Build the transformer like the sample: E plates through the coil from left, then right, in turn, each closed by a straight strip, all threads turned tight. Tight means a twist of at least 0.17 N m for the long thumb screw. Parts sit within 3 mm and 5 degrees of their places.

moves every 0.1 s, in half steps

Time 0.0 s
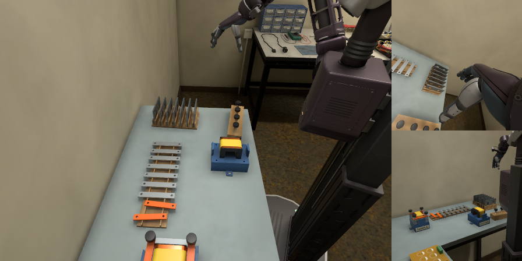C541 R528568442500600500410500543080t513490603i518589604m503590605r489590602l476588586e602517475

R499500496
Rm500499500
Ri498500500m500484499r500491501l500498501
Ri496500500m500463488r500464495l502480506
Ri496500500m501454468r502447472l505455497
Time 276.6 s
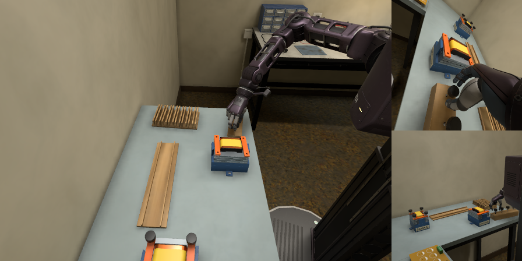C541 R545643428500600500438500421038t513514604i520565605m505565605r492533555l482533550e602563480

R502500498
R502500498t500505500i500496500m500495500
hold
Rt500505500i500495500m500495500
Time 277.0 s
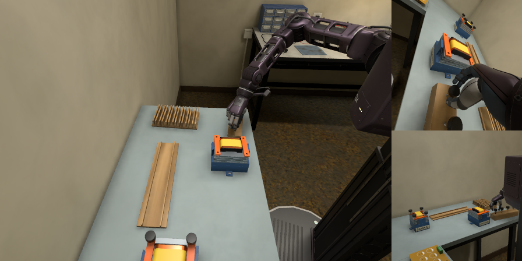C541 R545643428500600500438500421032t513517604i520562605m505561605r492533555l482533550e602563480

R500500498t500504500i500496500m500495500
Rt500504500i500496500m500495500
Rt500504500i500496500m500495500
Rt500504500i500496500m500495500
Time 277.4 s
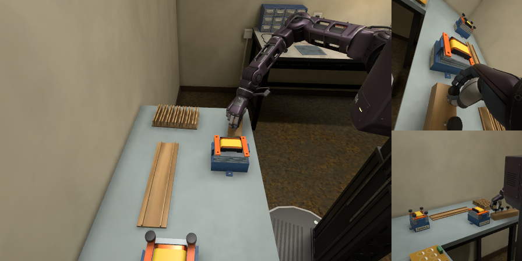C541 R545643428500600500438500421021t513522605i520556605m505555605r492533555l482533550e602563480

Rt500499500i500496500m501500500
Rt500499500i500496500
Ri500495500
Rt500506499i500499500m500497499
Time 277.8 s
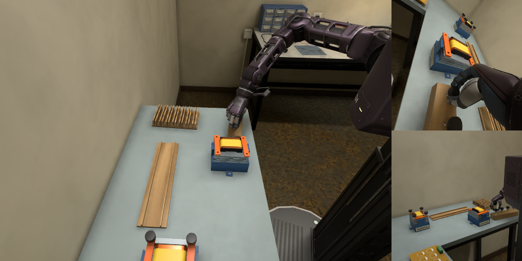C541 R545643428500600500438500421021t513520605i520553606m506556605r492533555l482533550e602563480

Rt501512497i499499499m499495498r500501498l500500499
Rt501509498m499496499r500500497l501500498
Ri499497499
Rt500508498m500495498r500500498l501501498
Rt500509498i500495499r500500498l501500498
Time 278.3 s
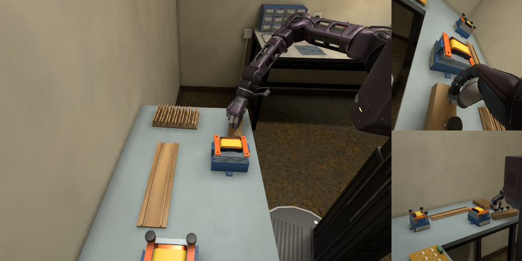C541 R545643428500600500438500421019t513523604i519554605m505555605r492534552l482533548e602563480

Rr500500498l500500498
Rr500500498l500500498
R502496496r500500498l500500498
R502476496
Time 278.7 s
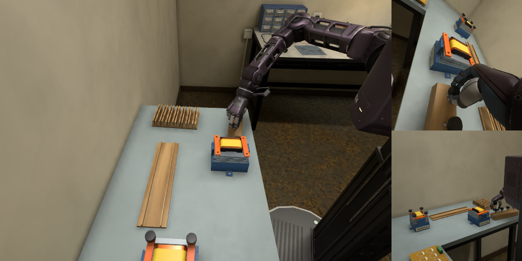C541 R545643428500600500438500421018t513523604i520553605m505554605r492534550l482533545e602563480

R502452498r500501498l500501498
R502434498
R502420498
R502404496
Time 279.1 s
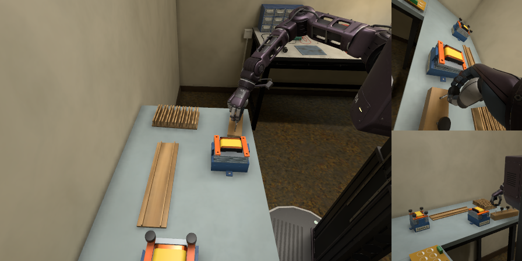C541 R545632428500600500438500422018t513523604i520553605m505554605r492534548l482534543e605557481

R502392496r500501499l500501500
R502400496
R500422496t500511497m500494498e516460502
R500456498t500509498m500495499r499501499
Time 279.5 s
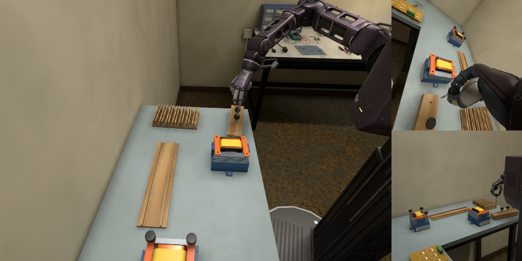C541 R545613428500600500438500421018t513523604i520553605m505554605r492535547l482535543e609549483

R500482498
hold
Rm500495498
hold
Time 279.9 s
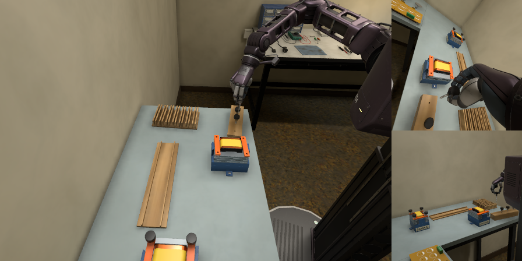C541 R545611428500600500438500421018t513523604i520553605m505554605r491536547l482535543e610547482

hold
hold
R500500496
hold
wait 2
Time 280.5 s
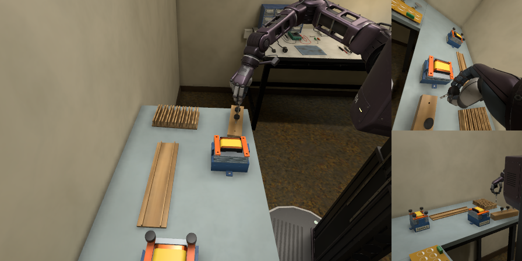C541 R545611428500600500438500421018t513522604i520553605m506554605r491536547l482535543e609547482

R489500473500490500500
R474500448500478500500
R457502420500464498500
R450502407500458498500
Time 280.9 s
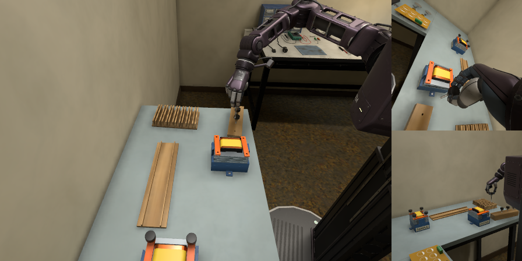C541 R539611417501600500452501412018t513522604i520553605m506554605r491536547l482535543e601549478

R445502399498454498500t501511498m500494498e408526427
R445502399498454500500t501512497i499495498
R447502399500452500500t501514496i499494498m499493497
R449502401500454500500
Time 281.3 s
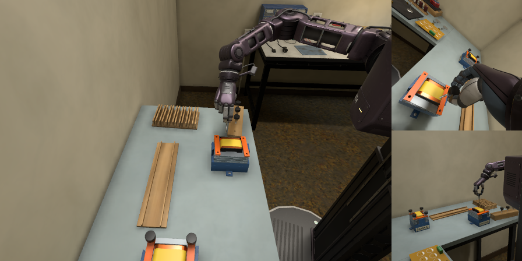C541 R528612398502600500483500401018t513523604i520553605m505554605r491536547l482535543e583555462

R454506410500460500500t501513496
R462516428500468500500m500493497
R477530454500480500500e471524435
R490542479
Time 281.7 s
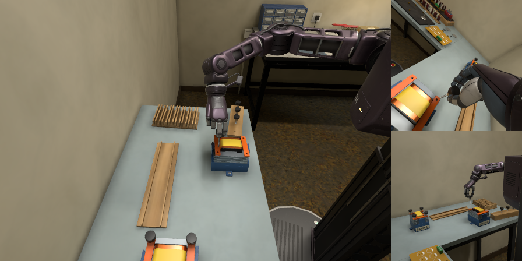C541 R521616385503600500503500400018t513523604i520553605m505554605r491536547l482535543e572562443

R499532494500498502500
Rt500509498i499496499m500495498
hold
hold
hold
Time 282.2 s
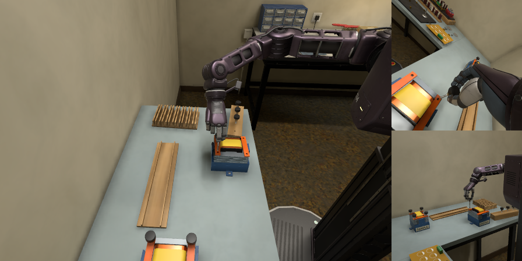C541 R521619385502600500503500400018t513523604i520553605m505554605r491536547l482535543e572564442

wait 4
R502498500
hold
hold
hold
R504508500502500502500
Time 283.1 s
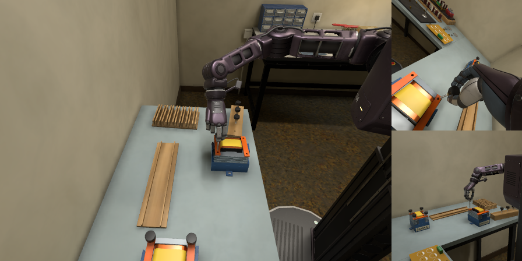C541 R521619385502600500503500400018t513522604i520553605m505554605r491536547l482535543e572564442

R506518499
R506522499502500502500
R502516500500500502500
R502510500
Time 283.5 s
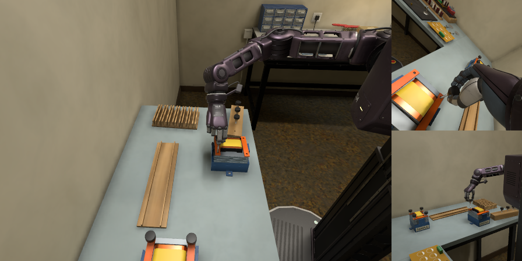C541 R522622385501600501503501400018t513522604i520553605m505554605r491536547l482535543e572566443

hold
hold
hold
R500498496
R498500496
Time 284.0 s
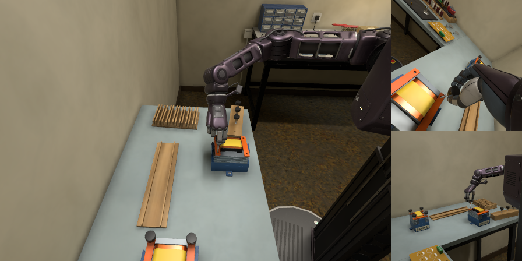C541 R522623386501600501503501400018t513522604i520553605m505554605r491536547l482535543e573566443

R500504496
R502508498
R502506498
hold
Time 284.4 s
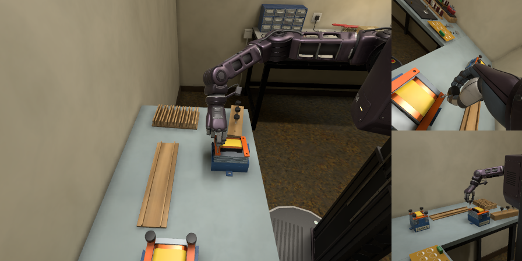C541 R522624385501600501503501400018t513522604i520553605m505554605r491536547l482535543e572567442

hold
hold
R502506496
R502514496
R502520498
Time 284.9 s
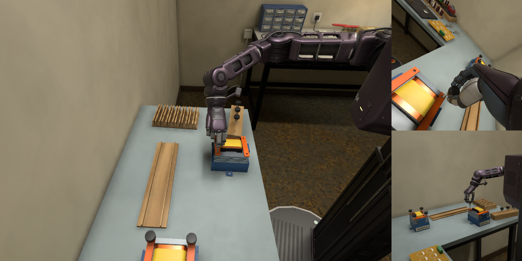C541 R521626385501600501503501400018t513522604i520553605m505554605r491536547l482535543e572568442

R502522498
R502522498
R502524500
R502524500
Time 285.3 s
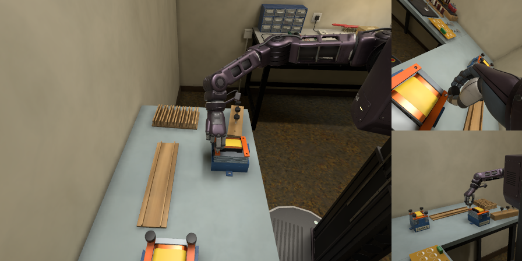C541 R522630385501600501503501400018t513522604i520553605m505554605r491536547l482535543e572571441

R502522500500506500500
R500514498502544500500e507482527
R500506498502582502500e509448543
R502500500500590502500
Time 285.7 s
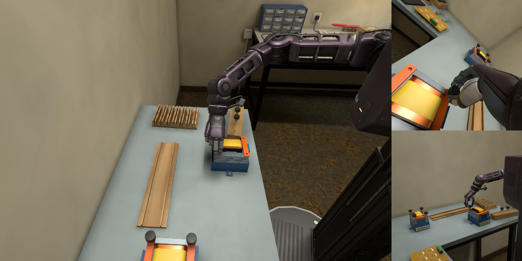C541 R521633385501600502477502403018t513522604i520553605m505554605r491536547l482535543e574568445

R500500498498576500500t500511497i499495498m500494498
R500502498500564500500t501512497i499494498m500493498e491408473
R500502498500554500500t501508498i499496499m500495498
R502500500500532500500t500502500i500499500m500499500
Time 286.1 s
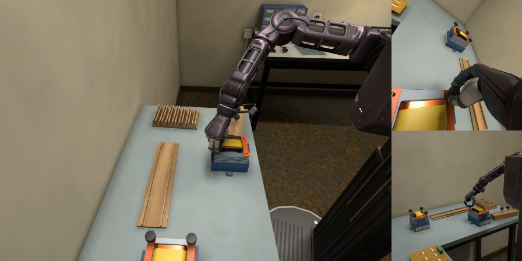C541 R521633385501600501436501423018t512522604i520553605m506554605r491536547l482535543e573551442

Rt500499500i500502500m500502500
Rt500497500i500504500m500504500
Rt501494500i500508500m500507500r500500501l500500501
Rt501491500i500513500m499510500r500499503l501498502
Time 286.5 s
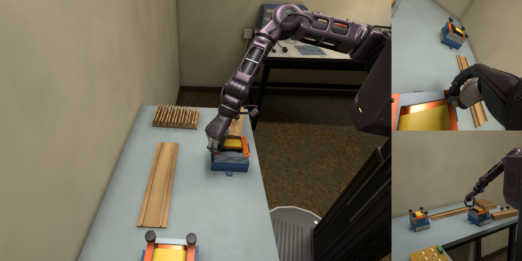C541 R521634385501600501432502427026t512519605i520557605m506559605r491536547l481535543e572548440

Rt501494500i500509500m499507500l500499502
Ri500504500r500499505l501499505
hold
hold
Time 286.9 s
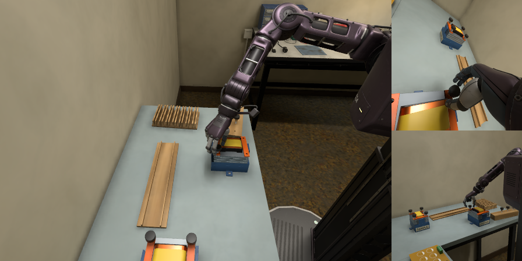C541 R521633385501600501432502427040t512513605i520566605m505566605r491534552l482533548e572548440

Rr500500502
Rl500500501
hold
Rr500500501
R500500498500494500500
R500498496500474500500r500499501
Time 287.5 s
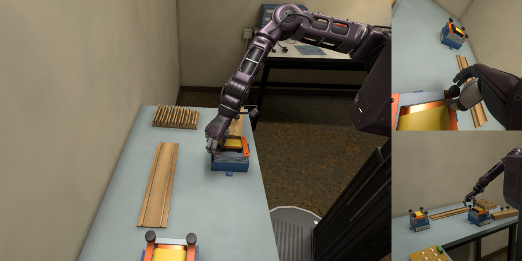C541 R521633385501600501433501426040t512513605i520566605m505566605r491534555l482533550e572549440

R502498500498454502500
R502498504498442502500e519616546
R500498504500430502500e514614515
R500500502500410500500
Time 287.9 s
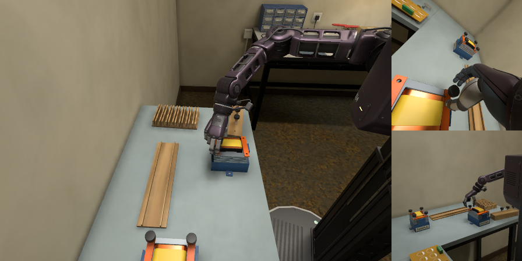C541 R521633386501600501463501407040t512513605i520566605m505566605r491534555l482533550e575569448

R502500496498410500500
R503496494498444500500
R504498496500480502500
hold
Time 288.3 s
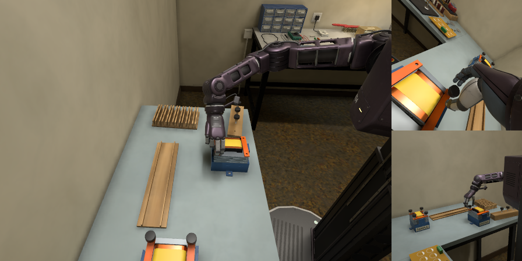C541 R521633385501600500503500400040t512513605i520566605m505566605r491534555l482533550e573576441

hold
hold
hold
hold
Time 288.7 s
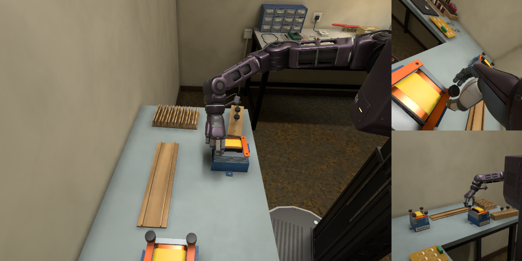C541 R521633386500600500503500400040t512513605i520566605m505566605r491534555l482533550e573576441

R501498508
R496496519
R484496520
R473498515
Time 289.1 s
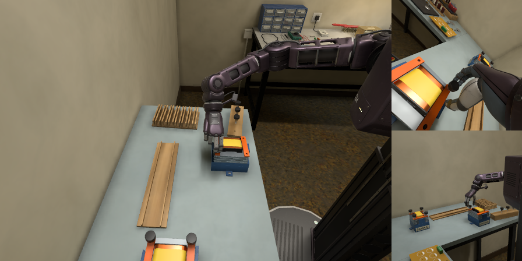C541 R519633389500600500503500400042t512513605i521569605m505566605r491534555l482533550e573576442

R471500515
R478500520i499495500
R495500527i499493500
R511500529
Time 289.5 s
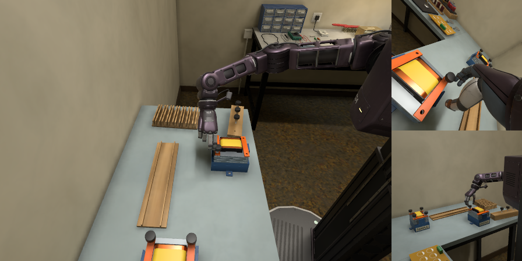C541 R515633392500600500503500400042t512513605i519570605m505566605r491534555l482533550e572577439

R527500527502500500500i500492500
R542500518i501492500e519492550
R553500507i503492500
R552500493i502499500
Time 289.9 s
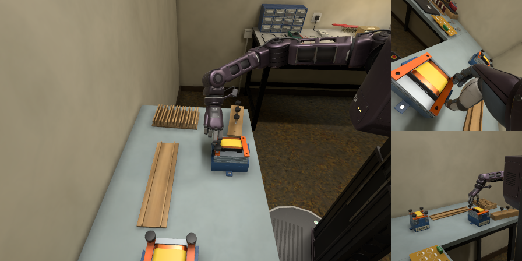C541 R522632396500600500502500400036t512513605i519561605m503562604r491534555l482533550e576575448

R540502478i502503500
R527504467i501504500m502507502
R510506463i501504500m502509503
R494506464i500502500m502513503
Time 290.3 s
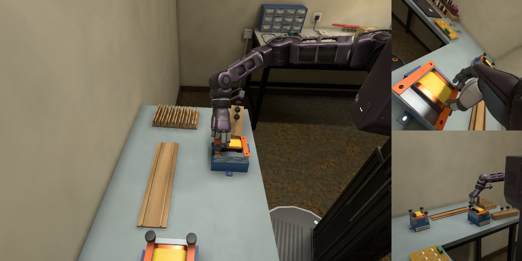C541 R526632393500600500503500400034t512513605i520564605m506556603r491534555l482533550e577575450

R475506470m501516504
R461504476m501516503
R451504489m499512502
R456504503m497501500
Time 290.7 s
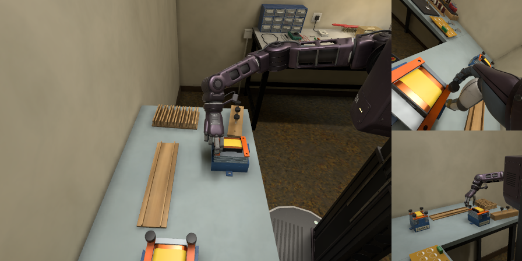C541 R519633388501600500503500400045t512513605i521568605m507573606r491534555l482533550e574577442

R469500515m498495499
R482498522m499493499
R497498526i499495500
R511500529m500497500
